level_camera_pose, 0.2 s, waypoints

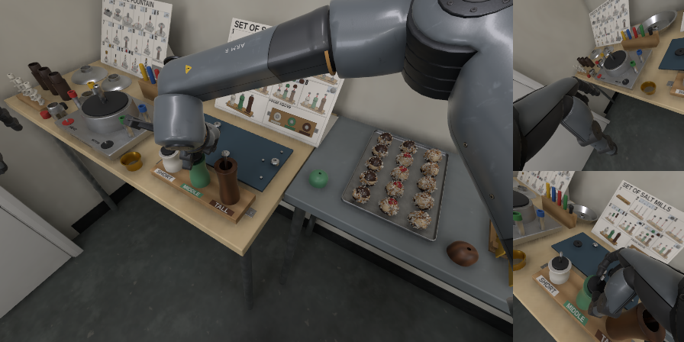R -147 416 414, -24 97 6, 30 1 95, 18, tips 17 22 108, 26 69 110, 6 45 64, -14 43 56. L -449 291 319, -1 100 1, 47 1 -88, 68, tips 16 10 122, 29 -104 124, 6 -43 74, -13 -40 67. Base. Head 0 49. Camera 1392, 0 75 66, 100 0 0
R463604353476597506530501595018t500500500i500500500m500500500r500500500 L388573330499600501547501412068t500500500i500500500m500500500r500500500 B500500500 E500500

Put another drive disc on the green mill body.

R463604354476597506530501595019t500499500i500501500 L393578338501600502544501410046t501483496i499511501
